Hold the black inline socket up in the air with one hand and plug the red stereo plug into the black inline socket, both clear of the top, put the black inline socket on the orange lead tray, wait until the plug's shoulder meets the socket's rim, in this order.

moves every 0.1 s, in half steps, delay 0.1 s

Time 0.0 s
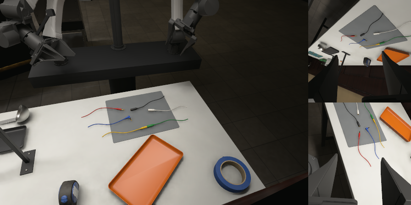C546 R423602405575560472494464407075 L524602425447577464583537458075

hold
R502502501498496503500 L499502497
R502506501494492506500 L500504493499502497500
R503510502488484512500 L499508486499506495500
R506512501481476517500 L498510480500508493500
R506514501477472519500 L496512475498510492500
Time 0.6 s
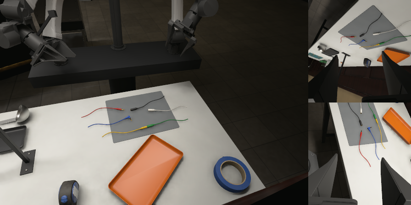C546 R424604405574563476506458409075 L524604423448578465582535455075

R504516500477470519500 L497512473499510490500
R503518499479470520500 L496512475499510490500
R504518498479470520500 L496514475498510492500
R504518498478470517500 L495514474496510491500
R505518496478470517500 L496514472496510491500
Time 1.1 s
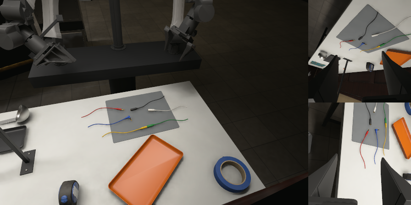C546 R425608406569570482535446424075 L523607417451581469581529448075

R503518495478470517500 L493514473496510491500
R503518495478468517500 L493516473498510492500
R501518494478468517500 L490516473498510492500
R502520492478468517500 L491516472496510491500
R503520490476468516500 L490516473496510491500
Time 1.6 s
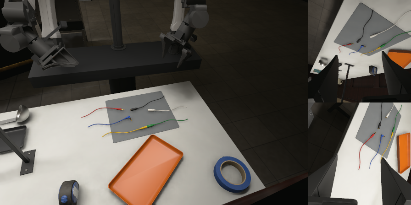C546 R426612405564576486559441445075 L521610412454584472578524442075

R503520490478468515500 L488516472496510491500
R503518490479468516500 L488516472496510491500
R503518490479466516500 L487516474496510491500
R504518489479466516500 L487518474498510492500
R503518488478468515500 L487518474498510492500
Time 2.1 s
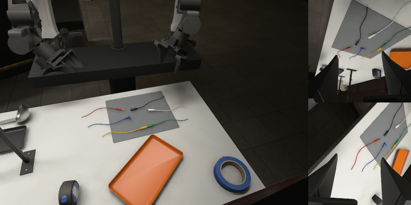C546 R427617404557581489577442475075 L519615406458587474574517435075

R504516486479468513500 L486518476496510491500
R504516486480466514460 L484518476496510491460
R506516482480466514460 L484520476496510491460
R506516482479466513460 L483520474495510493470
R507516483479466513477 L482520475495510493500
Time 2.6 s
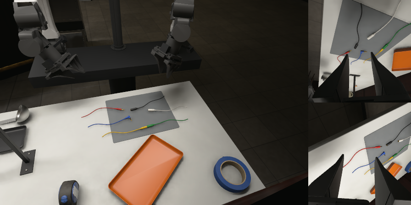C546 R428622400550586490586451511035 L515620400462589475569510429030

R507516483480466514500 L479518476495510493500
R508516482480466514500 L481518477496510491500
R509514480479466513500 L481518477496510491500
R512514479479466513500 L481520477498510492500
R512514479481466512500 L478522478497510494500
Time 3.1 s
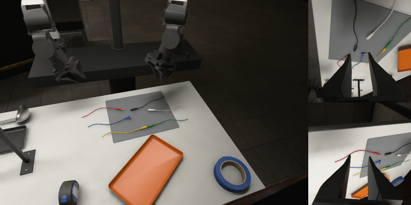C546 R430625397544589489584463540030 L511624396466591476564504423030

R513514478481464512500 L478522478495512493500
R513512478481464512500 L477522480495512493500
R515512479481466512500 L477522480495510493500
R518512478481466512500 L474522480495510493500
R519510479481464512500 L473522482496510491500
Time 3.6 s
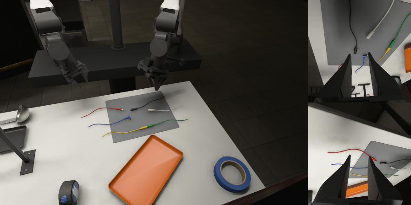C546 R433629393538592488571480568030 L506629391470592476557498418030

R522510478480464511500 L473524482496510491500
R522508478480464511500 L473524482495510493500
R522508478481466512500 L475524483495510493500
R525508477481464512500 L474524485495510493500
R527508478481464512500 L472524484495510493500
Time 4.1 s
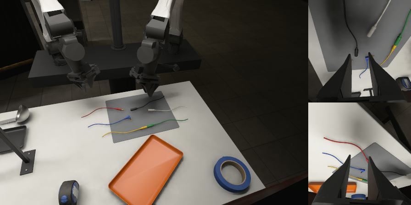C546 R438631388533593484548498588030 L500635388474594476550492414030

R527508481481464512500 L471524486495510493500
R530506480481464512500 L471524486495512493500
R532506482481466512500 L475524488495510493500
R530504485484470511500 L476522490496508495500
R523504488488476509500 L479518492496506495500
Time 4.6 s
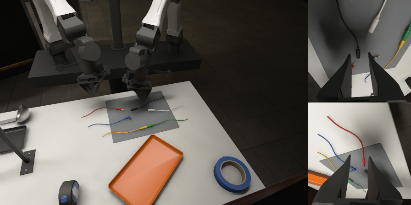C546 R444633384529593479520516597030 L494641385478594475542486410030

R519502491490482506500 L483512493498506496500
R513502494494488503500 L490508494
L496504495498502499500
hold
L498502499
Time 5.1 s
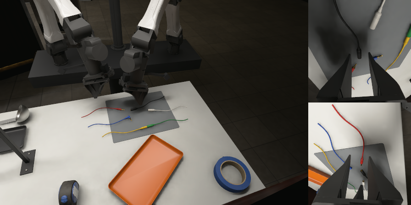C546 R447633383528593477508521597030 L491642384479594474539484410030

hold
L495508497500502500500
L489516491498506499500
L484522488498508499500
L482522487500508500500
L485522486
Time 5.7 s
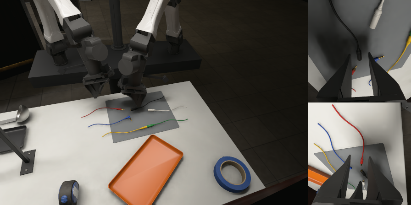C546 R447633383528593477508521597030 L489646382478594475536484408030

L488520488
L490518494
L490516497
L493514496
L493514496
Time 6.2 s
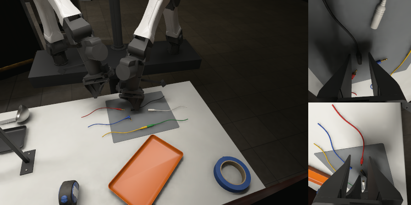C546 R447633383528593477508521597030 L487649381478594475535483408030

L493516496500500500470
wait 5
L497510494
hold
L494504494497502501500
L498484496496502500500
L503458499493504500500
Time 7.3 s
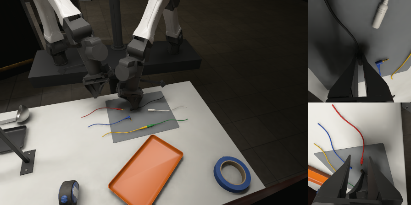C546 R447633383528593477508521597030 L487649381478594475535484408009

L509426512482510499500
R506500497 L514408524470516499500
R516506496 L519418534464518498500
R529514494 L521442535464520498500
R546522490497498501500 L525462540465520496500
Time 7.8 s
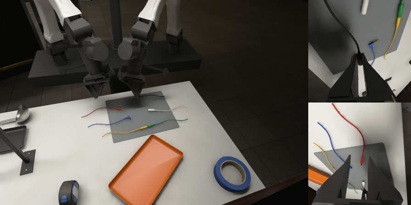C546 R448634383528593477508521597030 L489634385476589461526468409009

R558528488 L526470543466520494500
R565532487499498502500 L523476539468518495500
R563532488499498502500 L518480532471514494500
R548524489499498502500 L514486524477510496500
R531516495 L509490517485508498500
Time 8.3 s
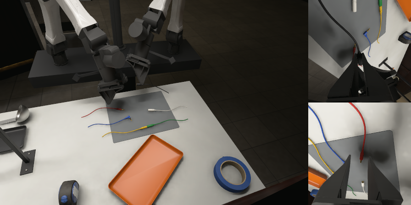C546 R463641381528593477506523597030 L495626395471576441510441420009

R515508497 L507494509
L502496504496502500500
R504502498
hold
hold
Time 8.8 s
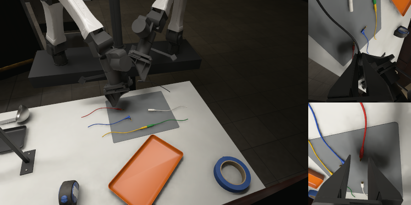C546 R465642380527593477505523597030 L495626396470573438508437422009

R505504499
R511514497
R516526496
R518528497
R515522497
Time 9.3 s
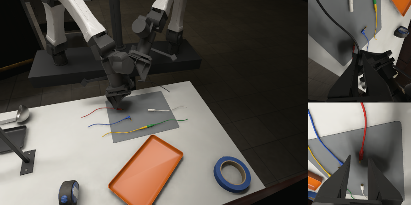C546 R467646380527593477505523597030 L495626396470573438508437422009

R511516497498500499500
R509514496
R506512497
R504514498500500500470
hold
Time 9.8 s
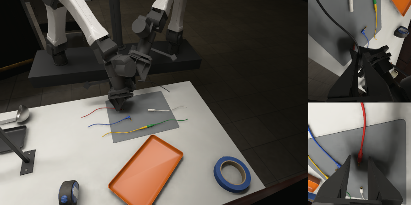C546 R469648380528593477505523597028 L495626396470573438508437422009

R503512499
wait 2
R501510498
hold
R500508496
R500504496
R501488498
R500464500
R494430499504500500500
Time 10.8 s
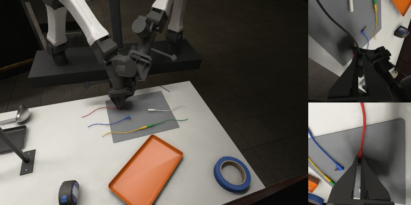C546 R469647380527593477505522597006 L495626396470573438508437422009

R487402495511500497500 L500498500498502499500
R480394498519500495500 L492498498492504498500
R469408501526500495500 L482498494485508498500
R461434503533500496500 L469498489476512497500
R459454503535498495500 L460498486470516496500
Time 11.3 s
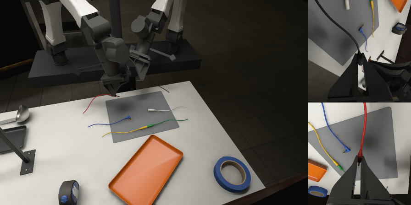C546 R464627380529595492505507600006 L493625395468569435505432427009

R463466504536498493500 L447498483467520497500
R468474502536500493500 L440498479468518495500
R477480500533500496500 L439498478474514496500
R486484501530498497500 L442500480480510498500
R503488499523498497500 L452498483489506498500
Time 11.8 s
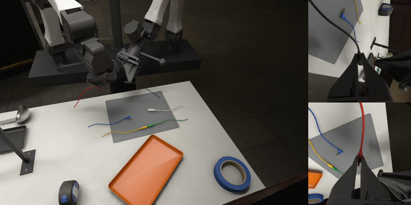C546 R456620380532593520504478597006 L480625391461553425494417445009

R515494497513500498500 L464496486494504499500
R514498496505500499500 L479496492
R505498499503500499500 L490498497
R503500499
hold
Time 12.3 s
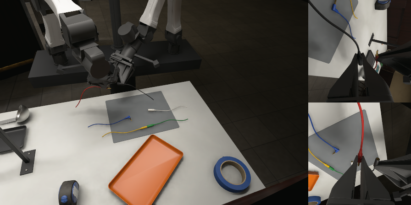C546 R458618380533590528503470595006 L474625389459551424492415448009

hold
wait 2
R500504512
R499508522501500498500
R494512538502500497500
R495512548500500496500
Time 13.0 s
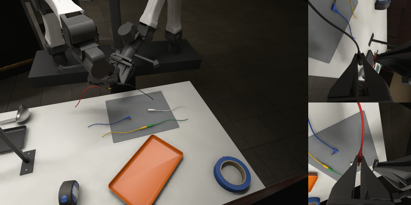C546 R457620383533590528503469595006 L475625389459551424492415448009

R498510555499498495500
R503510550
R507506532
R512502514499500497500
R514498504
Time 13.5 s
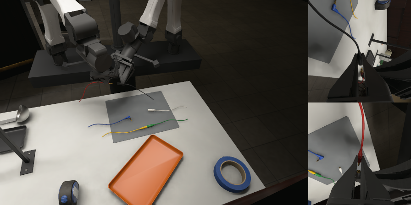C546 R457623393535589528502470595006 L475625389459551424492415448009

R511498502
R509498501
hold
hold
hold
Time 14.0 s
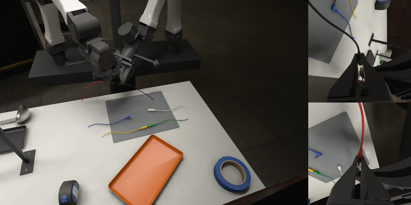C546 R459622393536589527501470595006 L475625389459551424492415448009

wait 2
R505502499
R511502497502502501500
R513500498
R513500498
R510500499
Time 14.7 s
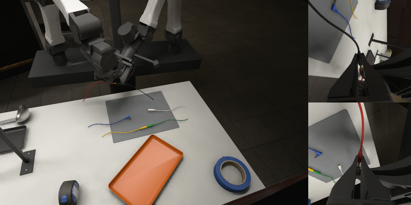C546 R461622392536589528502470595006 L474625389459551424492415448009

R510500499 L497498498
R513500498500500500500 L492498498499500502500
R515498497499498497500 L489496498499502502500
R518498497499498495500 L483492502498506503500
R521496496498498492500 L478490501499508506500
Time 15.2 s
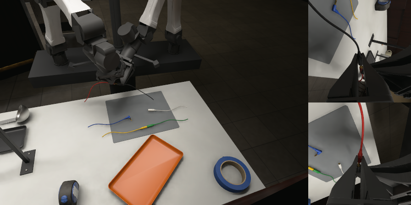C546 R463622392536589527502470595006 L474625389459551424492415448009

R515498497499498495500 L484492500500504504500
R509498501499500497500 L489496498499502502500
R507498500 L491494499
hold
R509498501499498497500 L488494500
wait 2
R529494494496498486500 L470486503498510508500
R552488486493496477500 L449478507496520514500
R580480478488494465500 L424468515497530521500
R610468467483490453500 L395456524494540529500
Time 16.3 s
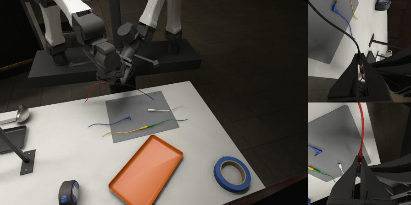C546 R463622392537589527502470595006 L474625389458551425492415448009

R635454459477488440500 L370444535493550535500
R664440450471484427500 L341430546492562542500
R692424446467480414500 L316414561491574548500
R711408441462476403500 L295402572489584554500
R711404441460474398500 L291400575490586557500
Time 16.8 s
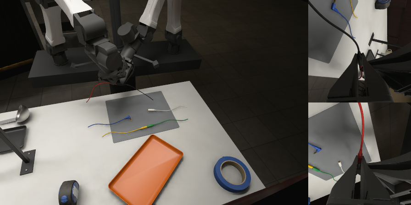C546 R466622391539588527501470595006 L473625389457550425492415447009

R711402441 L291400575490588557500
R711404441460472398500
R710404442459470400500 L290398576488590556500
R712406443460472402500
R712406443462474403500 L288398577487590553500
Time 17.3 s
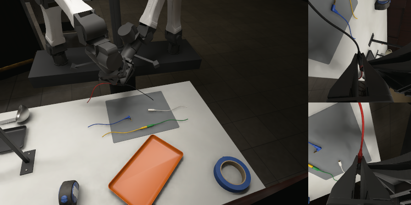C546 R466622391539588527500471596006 L473625389456550425492415448009

hold
R711408445464476403500 L285400578489588554500
R710408447464478403500 L283400577491586555500
R707406448464480400500 L283402577491586555500
L282402579492588558500
